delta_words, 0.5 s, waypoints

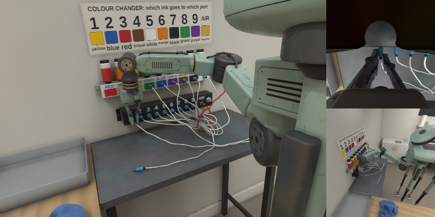R -152 310 769, -6 99 14, 92 0 40, 11. Base. Camera 416, -3 33 94, 100 8 0

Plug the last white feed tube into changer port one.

R left 5 away 10 tipaway 1 close 11 B500500500
